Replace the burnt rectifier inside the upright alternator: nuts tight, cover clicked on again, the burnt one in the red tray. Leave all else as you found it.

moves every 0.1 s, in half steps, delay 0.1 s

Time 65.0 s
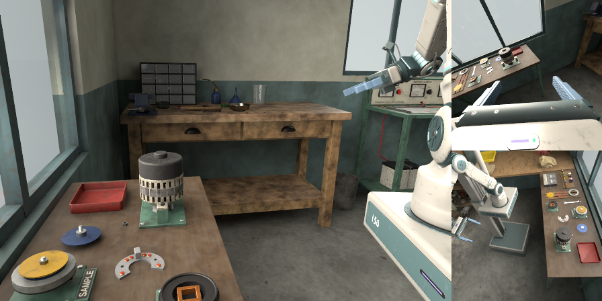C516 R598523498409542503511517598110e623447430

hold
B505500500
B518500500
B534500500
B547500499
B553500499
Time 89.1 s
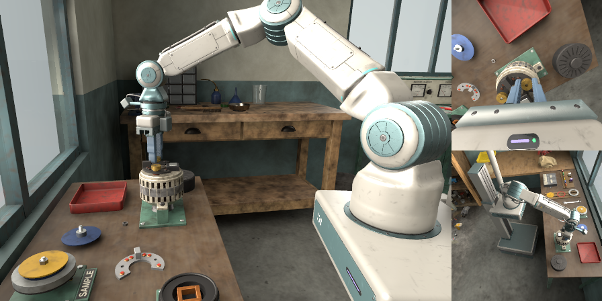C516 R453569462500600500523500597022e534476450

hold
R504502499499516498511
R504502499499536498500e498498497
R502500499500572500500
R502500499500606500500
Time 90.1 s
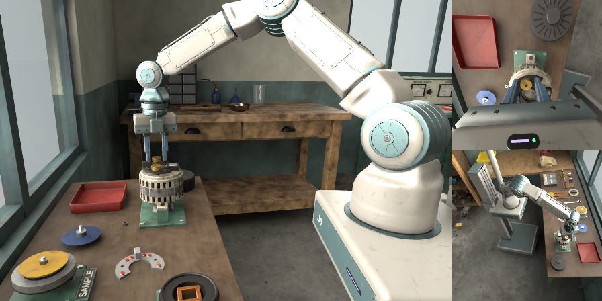C516 R454570463500600500598500520033e530471442

R502500499499626498500
R500500500500626500500
R498498501500624500500
R500498500500624500500e485494474
R500500500499626498500
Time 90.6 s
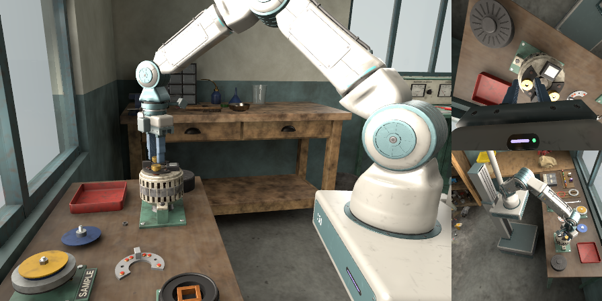C516 R454570463500600500561500420033e525468433

R500500500499626498500
R499500498500626500500
R500500500500624500500
R500500500500624500500
R500500500500626500500
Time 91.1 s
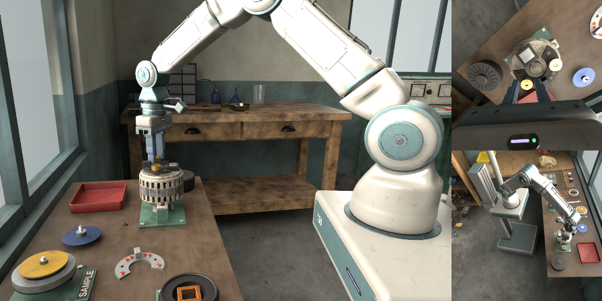C516 R454570463500600500455500411033e521467425

R502500499499626498500
R502500499499626498500
R500500500500626500500
R500500500500624500500
R500500500500624500500
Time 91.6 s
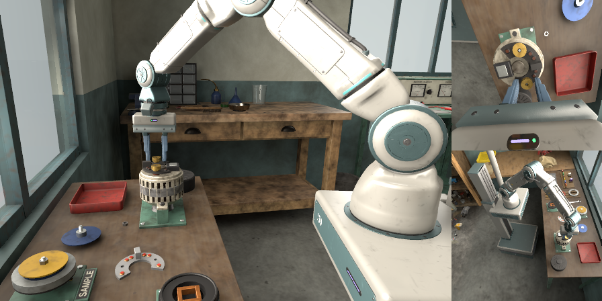C516 R454569463500600500400500502033e516467417

R498500501499626498500
R500500500499626498500
R500500500500626500500
R500500500500626500500
R500498500499624498500
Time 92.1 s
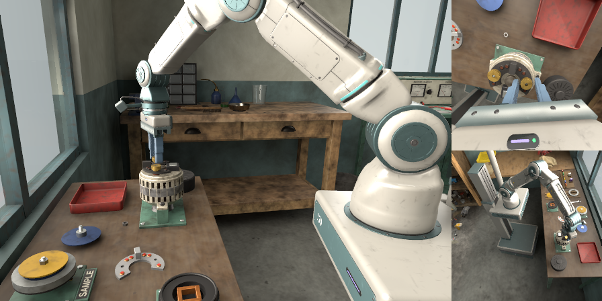C516 R454569463500600500459500591033e510469409

R500500500499624498500
R500500500502626499500
R502500499502618499500
R500500500500576500500
hold
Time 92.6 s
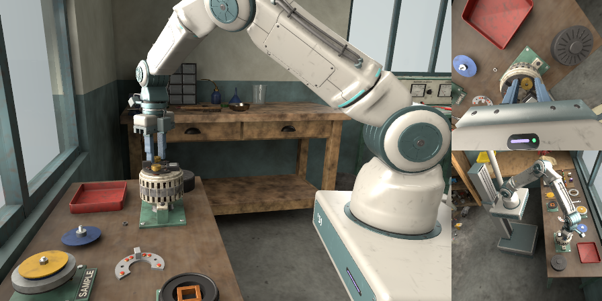C516 R454569463500600500563500578033e505473400

R500500500500504500500
hold
R499500498500498500467
R500500500500488500500
R500500500500470500500
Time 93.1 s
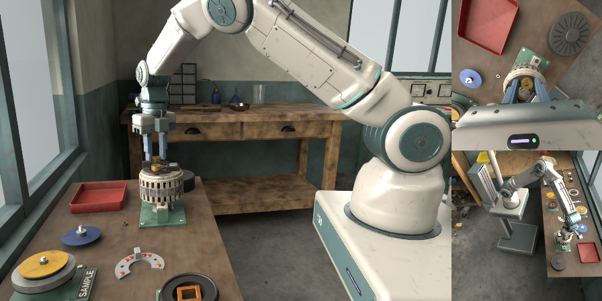C516 R454569463500600500572500569025e504474400

R500500500500432500500
R500500500500396500500
R500500500500378500500
R500500500500376500500
R500500500500374500500
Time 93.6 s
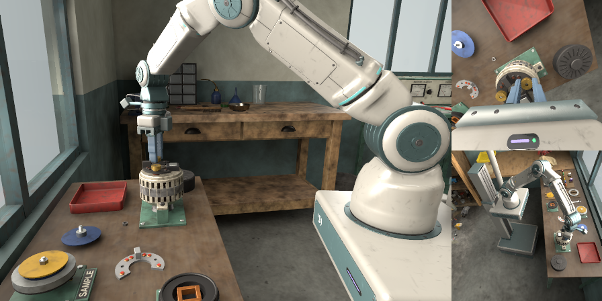C516 R454569463501600500503500600022e508471406

R500500500501374502500
R500502500501374502500
R500502500500374500500
R500502500500374500500
R500502500500374500500
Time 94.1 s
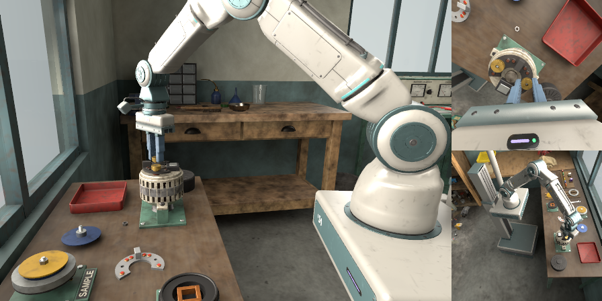C516 R454569463501600500417500555022e512468412

R500502500498376501500
R500502500498376501500
R500502500500374500500
R500502500501374502500
R500502500500374500500
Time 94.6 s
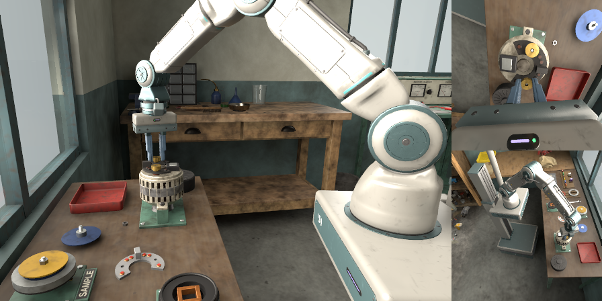C516 R454569463501600500414501449022e517467420

R500502500500374500500
R500502500498374501500
R500502500500374500500
R500502500500374500500
R500504500500376500500
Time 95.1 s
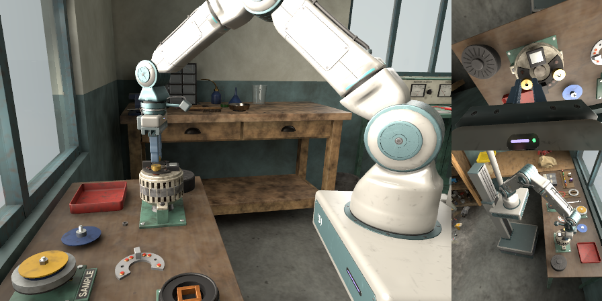C516 R454569463501600500520500402022e523467429

R500504500500376500500
R500504500500374500500
R500504500500374500500e522514541
R500504500500374500500
R502504499500374500500
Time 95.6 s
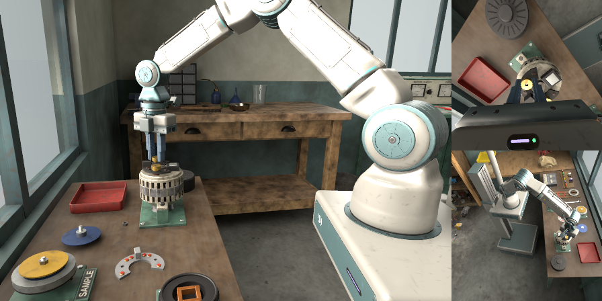C516 R454569463500600500597500475022e528470439

R502504499500374500500
R502504499499374498500
R502504499499376498500
R502504499499376498500
R502504499499382498500
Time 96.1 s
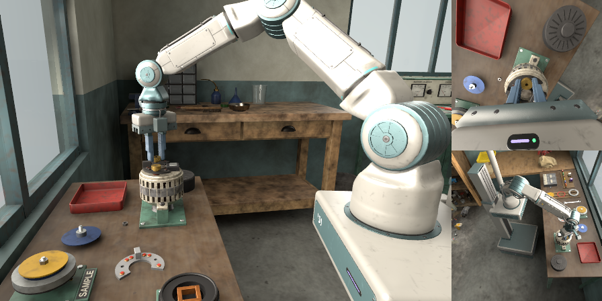C516 R454569462500600500573500569022e532473445

R502504499499424498500
R502504499500470500500
hold
hold
R502504499499506498511
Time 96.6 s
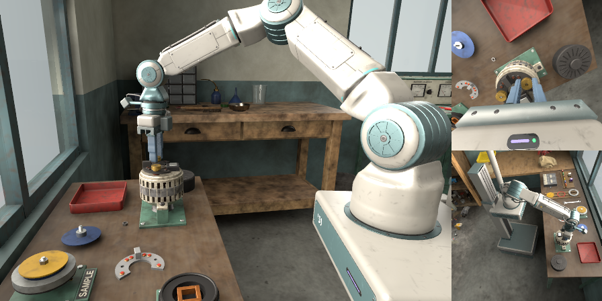C516 R454569462500600500524500597022e534475449

R502504499499520498500
R500502500500560500500
R500500500500598500500
R500500500500620500500
R500500500500624500500
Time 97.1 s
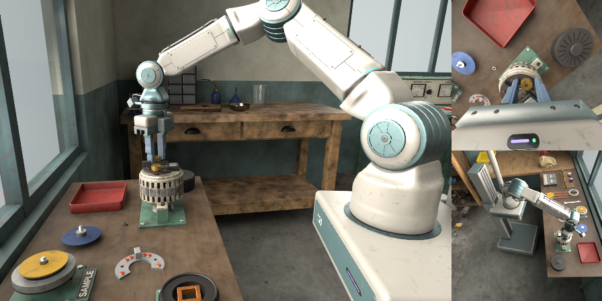C516 R454570462500600500559500581033e532474446

R500498500500624500500
R502498499500624500500
R500500500500624500500
R500500500500624500500e484490472
R498500501500624500500
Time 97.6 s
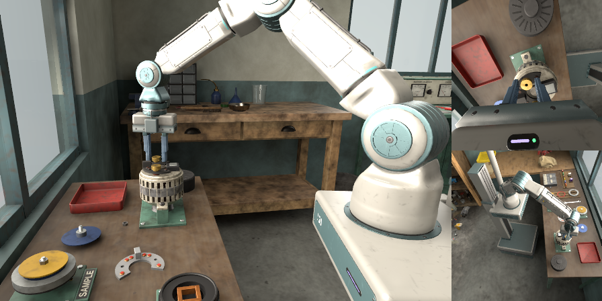C516 R454570462500600500599500483033e528469438

R500498500499624498500
R500500500499624498500
R500500500500624500500
R500500500500624500500
R502498499500624500500
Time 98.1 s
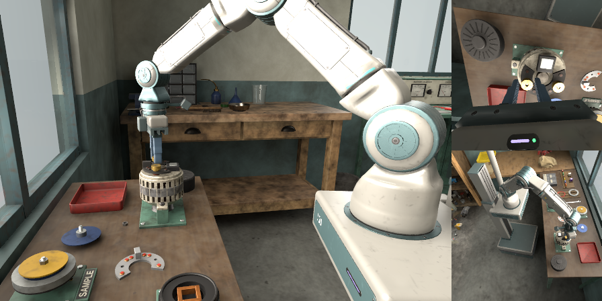C516 R454570463500600500529500404033e523467430

R500500500499624498500
R500500500499624498500
R500500500500624500500
R500500500500624500500
R500500500500624500500
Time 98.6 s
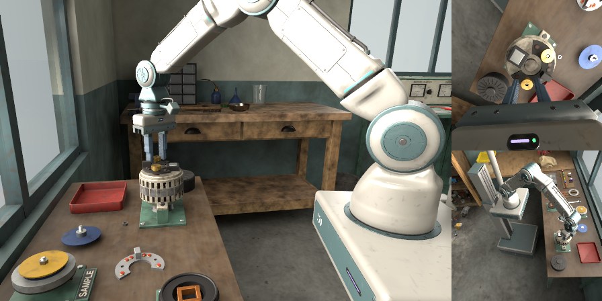C516 R454569463500600500427500432033e518467421

R500500500499624498500
R499500498499624498500
R500500500500624500500
R500500500500624500500
R500500500500624500500
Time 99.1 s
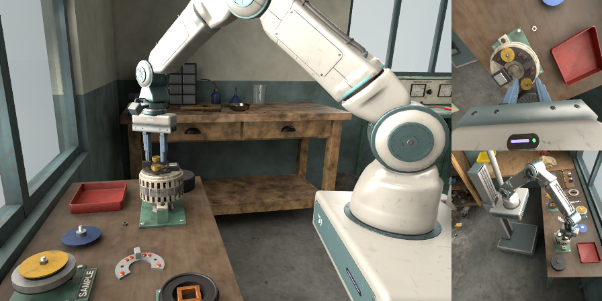C516 R454569463500600500411500545033e512468411

R500500500499624498500
R500500500499616498500
R500498500500574500500
R500500500500530500500
hold
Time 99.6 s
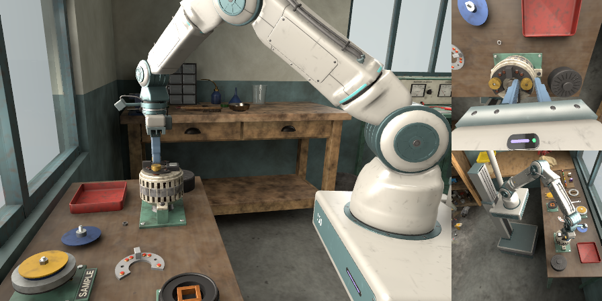C516 R454569463500600500477500597033e508470406

hold
R501500502503492501467
R501500502503480501500
R501500502500442500500
R501500502500402500500e521486532
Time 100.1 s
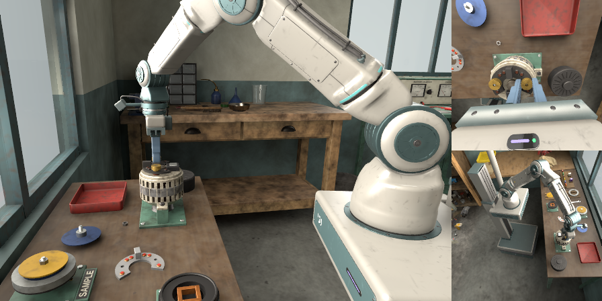C516 R454569463500600501473499596022e509470406

R501500502501382502500
R501500502500376500500
R501500502502376499500
R501500502503376501500
R501500502501376502500
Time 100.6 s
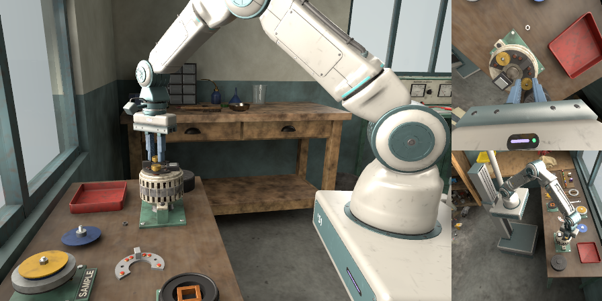C516 R454569463500600500402500520022e515467415

R501500502500376500500
R501500502500376500500
R501500502500378500500
R501500502502378499500
R501500502500376500500
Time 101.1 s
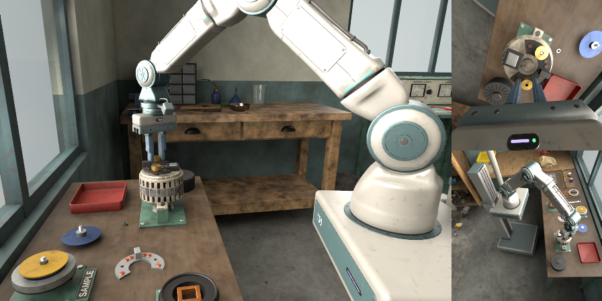C516 R454569463500600500429500429022e519466422

R501500502500376500500
R501502502503376501500
R501502502501376502500
R501502502500376500500
R501502502502378499500e520510537
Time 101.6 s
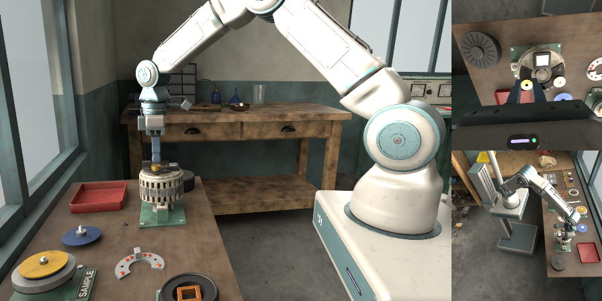C516 R454569463500600500531500405022e524467430

R501502502502378499500
R501502502502376499500
R501502502502376499500
R501502502502376499500
R501502502500376500500
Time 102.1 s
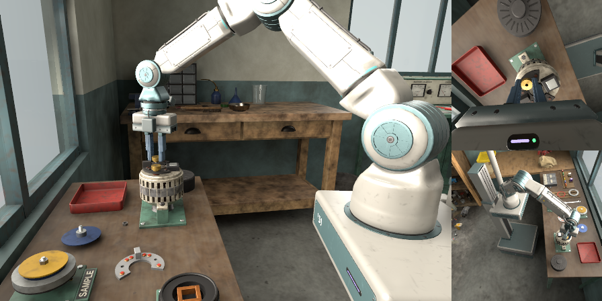C516 R454569462500600500599500485022e528469438

R503502501500376500500
R503502501500376500500
R503502501500378500500
R503502501502386499500
R503498501502426499500
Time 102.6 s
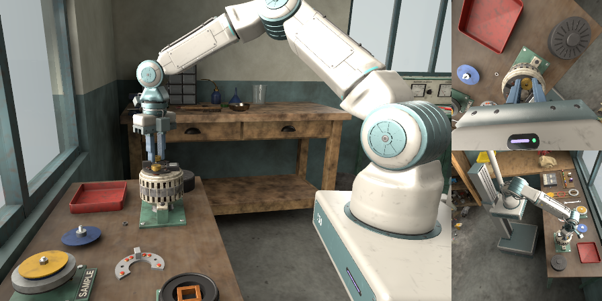C516 R454569462500600500558500581022e533473446

R503496501499470498500
hold
hold
R503498501
hold
R503496501502504499500
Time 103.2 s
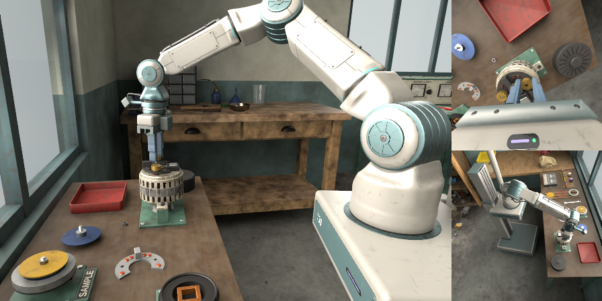C516 R454569462500600500528500596022e534475449

R502480499502514499500
R507462496500528500500
R519454485500558500500
R536458474500588500500
R545466463500606500500
